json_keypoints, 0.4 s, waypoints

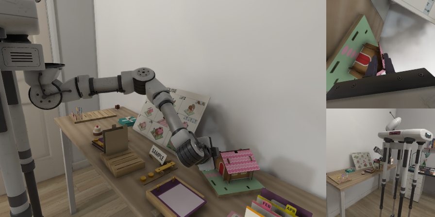R 772 -356 920, 85 35 -40, 16 55 82, 20. Base. Camera 239 -830 1301, 50 82 -29, 86 -51 4
{"arm": {"points": [670.4, -397.4, 967.6, 769.1, -366.8, 903.6, 775.6, -345.1, 936.1]}, "base": [0.0, 0.0, 0.000]}

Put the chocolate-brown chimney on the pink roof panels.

{"arm": {"points": [640.9, -352.2, 1010.3, 735.6, -331.4, 931.9, 743.3, -287.0, 982.1]}}
